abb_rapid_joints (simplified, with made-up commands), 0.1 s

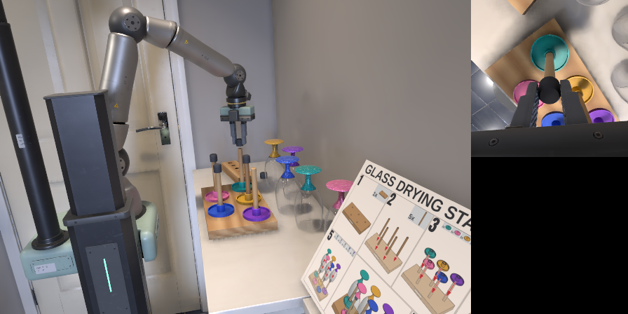R joints 55 13 -14 110 4 58 -39, 212 -410 208, 0 0 -100, -52 -85 0, 24. Torso joints 481. Base. Camera -923 -211 489, 95 -15 -28, -18 -98 -8
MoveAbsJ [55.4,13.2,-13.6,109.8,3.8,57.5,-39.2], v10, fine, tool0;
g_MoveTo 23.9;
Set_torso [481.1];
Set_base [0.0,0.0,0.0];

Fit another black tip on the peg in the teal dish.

MoveAbsJ [55.5,14.0,-13.6,110.8,4.1,55.5,-39.5], v100, fine, tool0;
g_MoveTo 0.0;
